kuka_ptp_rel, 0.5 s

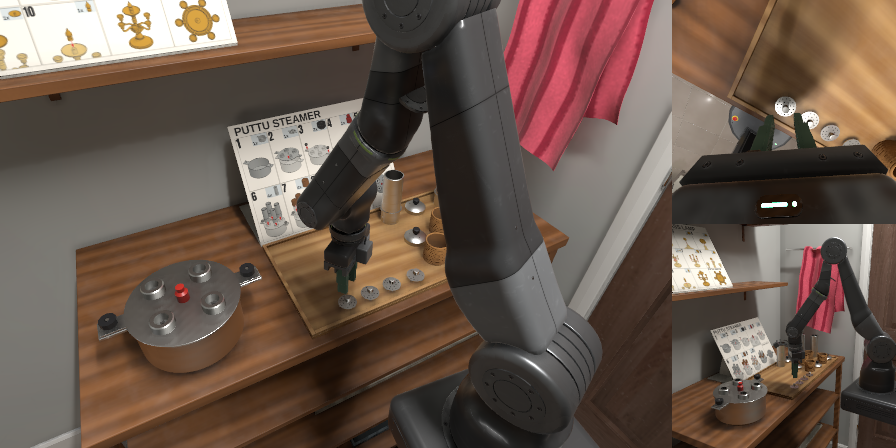R joints -26 35 112 1 33 -18, 414 103 83, 0 1 -100, 69 -72 -1, 27. Torso joints 494. Base. Camera -124 322 703, 73 -27 -63, -35 -94 -1

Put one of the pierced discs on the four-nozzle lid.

PTP_REL {A1 0.44, A2 3.15, A3 0.54, A4 0.03, A5 -3.69, A6 -0.48}
